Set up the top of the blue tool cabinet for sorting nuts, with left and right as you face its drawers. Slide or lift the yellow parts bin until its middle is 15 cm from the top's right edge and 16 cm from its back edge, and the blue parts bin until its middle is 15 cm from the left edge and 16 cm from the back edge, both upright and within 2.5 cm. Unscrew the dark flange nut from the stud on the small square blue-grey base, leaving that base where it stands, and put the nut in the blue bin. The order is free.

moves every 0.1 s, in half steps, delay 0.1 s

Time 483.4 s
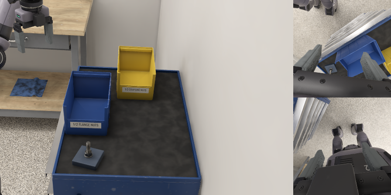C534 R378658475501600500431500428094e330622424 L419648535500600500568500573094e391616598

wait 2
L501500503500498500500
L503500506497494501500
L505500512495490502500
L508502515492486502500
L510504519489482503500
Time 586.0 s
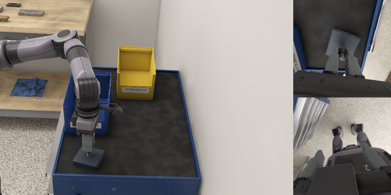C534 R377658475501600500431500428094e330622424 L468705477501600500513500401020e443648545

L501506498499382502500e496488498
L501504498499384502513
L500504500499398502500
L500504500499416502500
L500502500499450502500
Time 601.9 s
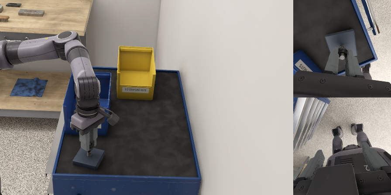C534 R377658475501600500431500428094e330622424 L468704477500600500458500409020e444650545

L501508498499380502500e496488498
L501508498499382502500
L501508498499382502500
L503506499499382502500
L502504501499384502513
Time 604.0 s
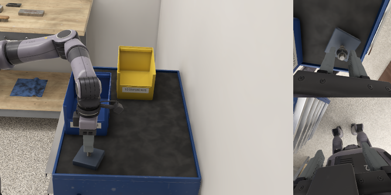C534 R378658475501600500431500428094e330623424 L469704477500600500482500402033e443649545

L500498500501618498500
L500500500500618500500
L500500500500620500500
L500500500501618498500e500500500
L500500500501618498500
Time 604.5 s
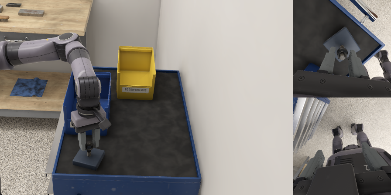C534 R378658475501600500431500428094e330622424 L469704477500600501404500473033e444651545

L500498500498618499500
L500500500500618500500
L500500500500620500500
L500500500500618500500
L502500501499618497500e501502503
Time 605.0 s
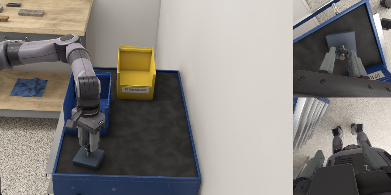C534 R377658475501600500431500428094e330622424 L469704477500600500434500575033e444654545

L500500500499618497500
L500500500500618500500
L500500500500618500500
L500500500501616498467
L500500500501604498500e500502500
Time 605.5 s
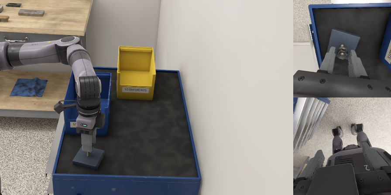C534 R378658475501600500431500428094e330623424 L469704477500600500538500593033e445655545

L498500499500578500500
L500500500500500500500
L500502500500422500500
L500504500500388500500e498490499
L500506500499382502500
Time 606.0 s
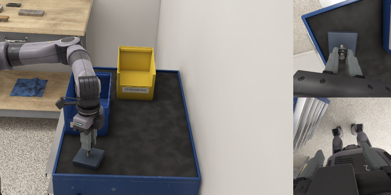C534 R377658475501600500431500428094e330623424 L469704477500600500520500598020e445654545

L500508500499382502500
L500508500501382503500
L501508498501382503500
L501508498499382502500
L501508498499380502500e498494504
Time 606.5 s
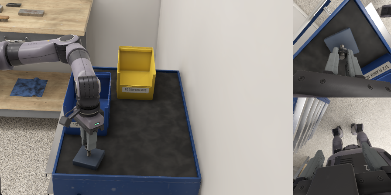C534 R377658475501600500431500428094e330623424 L469703477501600500421500562020e444653545

L501508498499380502500e497488501
L501508498499382502500
L501508498499382502500
L501508498499380502500
L501508498499380502500
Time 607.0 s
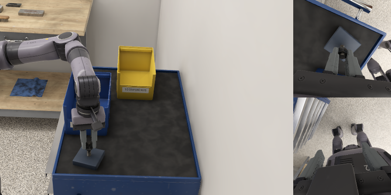C534 R377658475501600500431500428094e330623424 L468703477500600500411500455020e444651545

L501508498501382503500
L501508498501382503500
L501510498499382502500e498492499
L501510498499382502500e496486498
L501510498501382503500
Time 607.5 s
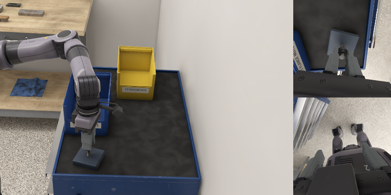C534 R377658475501600500431500428094e330622424 L468703477500600500501500400020e443649545

L501510498501382503500
L501506498499382502500
L500504500499384502513
L500504500501394503500
L500504500501416503500
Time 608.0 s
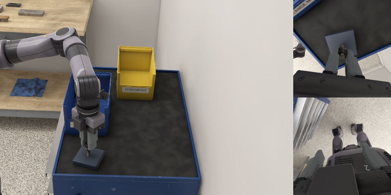C534 R377658475501600500431500428094e330623424 L468703477500600500588500453020e442647544

L500504500499452502500
hold
L500500500500498500500
hold
hold
hold
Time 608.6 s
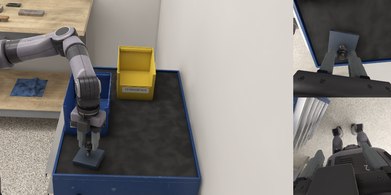C534 R378658475501600500431500428094e330622424 L469704477500600500596500473033e442646544

L500500500500550500500
L500500500500598500500e502506501
L502500501498616499500
L500498500498618499500
L500500500500620500500
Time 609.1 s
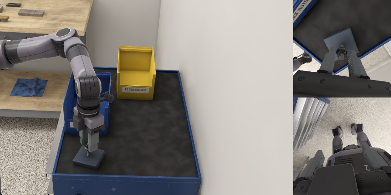C534 R377658475501600500431500428094e330622424 L469703477499600500547500412033e443648545

L500500500500618500500e501504498
L500500500498618499500
L500500500499620497500
L500500500499618497500
L500500500500616500500
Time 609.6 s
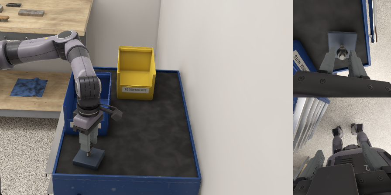C534 R378658475501600500431500428094e330622424 L469703477500600500441500419033e444650545

L500500500500618500500
L500500500499618497500e501500498
L500498500499618497500
L500498500500620500500
L500500500500620500500
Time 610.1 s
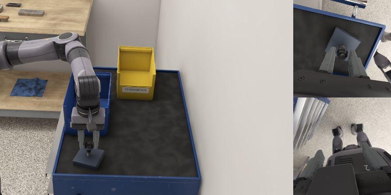C534 R377658475501600500431500428094e330623424 L469703477500600500402500518033e444652545

L501502498500618500500
L500502500501616498500
L500500500499618497500e501502503
L500500500500618500500
L500500500500618500500
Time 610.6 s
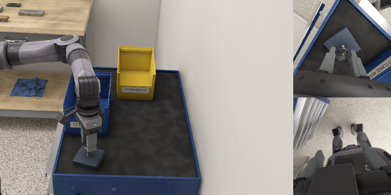C534 R377658475501600500431500428094e330623424 L469703477500600500473500596033e444654545

L500500500501618498500
L500500500501616498467
L500500500500604500500e500500500
L500500500500576500500
L500500500500500500500
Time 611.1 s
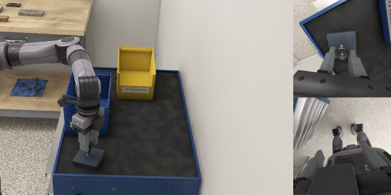C534 R378658475501600500431500428094e330622424 L469703477500600500564500577022e445655545

L500500500500424500500
L500502500500388500500
L500506500500382500500
L500506500499382502500e499490497
L500506500499380502500
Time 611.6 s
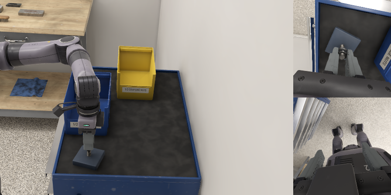C534 R377658475501600500431500428094e330622424 L469703477501600500476500597020e444654545

L501506498499382502500
L501506498499384502500
L501506498499382502500
L501506498499382502500
L501506498499380502500
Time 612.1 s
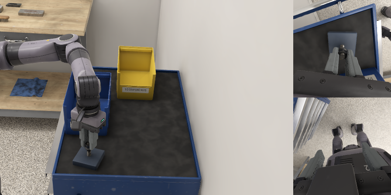C534 R377658475501600500431500428094e330622424 L469703477500600500402500521020e444653545

L501506498499380502500e498490499
L501508498499380502500
L501508498499382502500
L501508498501382503500
L501508498501382503500
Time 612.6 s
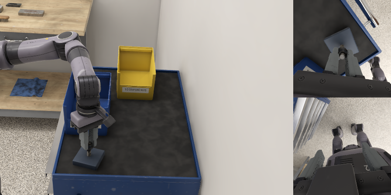C534 R377658475501600500431500428094e330622424 L468703477500600500438500421020e444651545

L501508498499380502500e498492499
L501508498499382502500e496488498
L501508498501382503500
L501508498499382502500
L501506498499382502500
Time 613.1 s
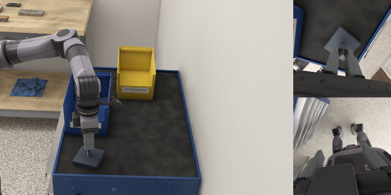C534 R377658475501600500431500428094e330623424 L468703477500600500544500410020e443648545

L503504499499384502513
L501502498499396502500
L500502500499416502500
L500502500499450502500
L500502500499482502500
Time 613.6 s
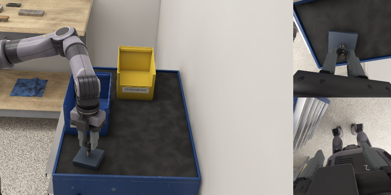C534 R378658475501600500431500428094e330623424 L468703477500600500596500472033e442647545

hold
hold
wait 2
L500500500501550498500e501500498
L502500501501600498500
L500500500501616498500
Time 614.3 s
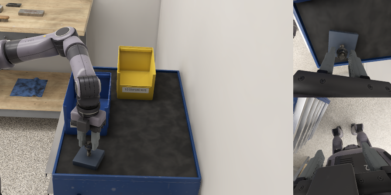C534 R377658475501600500431500428094e330622424 L469703477500600500587500450033e443647545

L500500500500618500500
L500500500500618500500e501506503
L500500500499618497500
L500498500499618497500
L500500500500618500500
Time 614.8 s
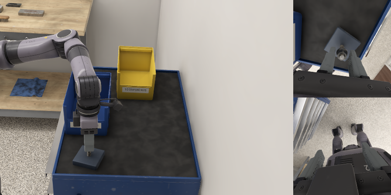C534 R377658475501600500431500428094e330622424 L468703477500600500493500400033e443650545

L500500500500618500500
L501500498499620497500e500500500
L500500500501618498500
L500498500501618498500
L500500500500618500500
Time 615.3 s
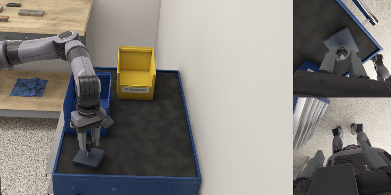C534 R377658475501600500431500428094e330623424 L469703477500600500407500462033e444651545

L500500500500618500500
L502500501498618499500
L500500500498618499500
L500500500501620498500e500500500
L500500500501618498500
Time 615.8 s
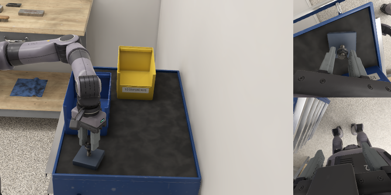C534 R378658475501600500431500428094e330622424 L469703477500600500426500567033e444653545

L500500500500618500500
L502500501500620500500
L500500500501618498500
L500500500501614498467
L500500500500604500500e499500502
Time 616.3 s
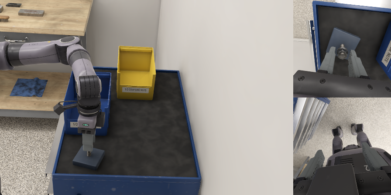C534 R378658475501600500431500428094e330622424 L469703477500600500528500596033e445655545

L500500500500576500500
L500500500500500500500
L500500500500424500500
L500504500500388500500
L500506500499382502500
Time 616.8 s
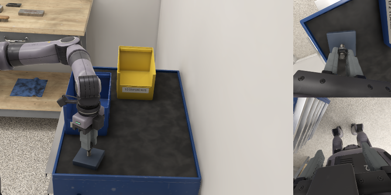C534 R377658475501600500431500428094e330622424 L469703477500600500532500595022e445655545

L500508500499382502500e499494502
L500506500499382502500e498490504
L501506498499380502500
L501506498499380502500
L501506498499380502500
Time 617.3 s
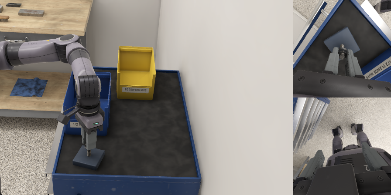C534 R377658475501600500431500428094e330622424 L469703477500600500429500570020e444653545

L501508498499380502500
L501508498499382502500
L501508498499382502500e498490499
L501508498499382502500e497486496
L501508498501380503500
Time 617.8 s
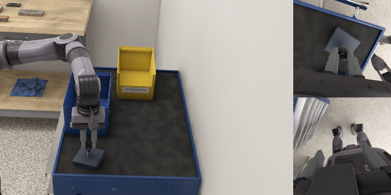C534 R377658475501600500431500428094e330623424 L468703477500600500406500466020e444651545

L501508498501380503500
L501508498499382502500
L503508499499384502500
L503508499499382502500
L503508499499382502500
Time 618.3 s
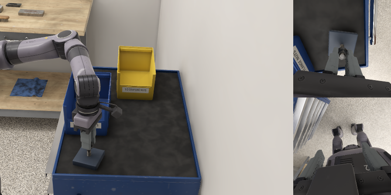C534 R377658475501600500431500428094e330623424 L468703477500600500489500401020e443649545

L503508499501380503500e497488494
L503506499501382503500
L503504499500384500513
L503504499500396500500
L502504501499416502500
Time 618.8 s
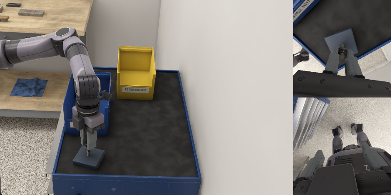C534 R377658475501600500431500428094e330623424 L468703477501600500583500445020e442647544

L502504501499450502500
L500500500500484500500
hold
L500500500500500500500
L501500498
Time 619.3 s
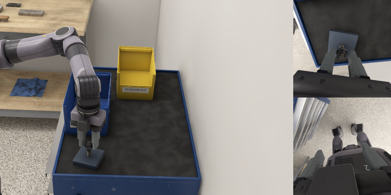C534 R377658475501600500431500428094e330622424 L469703477500600500596500473033e442646545

hold
hold
hold
L499500502500550500500
L499500502500600500500
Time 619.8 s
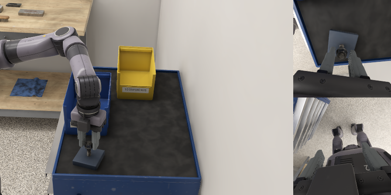C534 R377658475501600500431500428094e330622424 L469703477500600500591500459033e443647544

L500500500500616500500e502506501
L500500500501616498500
L500500500499620497500
L500500500498618499500
L500498500500618500500
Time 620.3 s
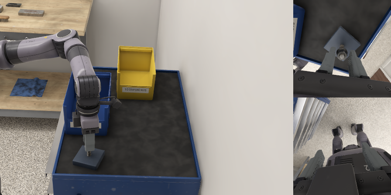C534 R378658475501600500431500428094e330622424 L469703477500600500503500400033e443649545

L500500500501618498500e500502500
L498500499499618497500
L498498499498618499500
L500500500500618500500
L502500501501618498500
